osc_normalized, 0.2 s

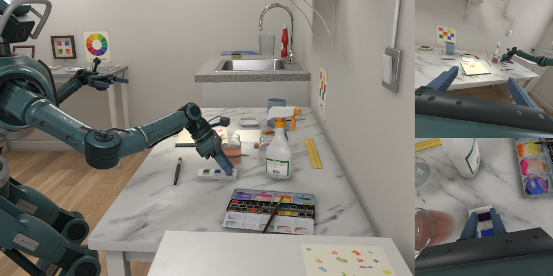R 607 -413 31, 48 -30 -82, -52 -85 0, 29. L 438 326 205, 55 -83 -7, -84 -55 1, 110. Base. Camera 75 -1451 507, 39 87 -31, 91 -42 -3

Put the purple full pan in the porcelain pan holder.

[0.000, -0.001, -0.010, 0.000, 0.000, 0.000, 0.56, 0.000, 0.000, 0.000, 0.000, 0.000, 0.000, -1.00, 0.000, 0.000, 0.000]
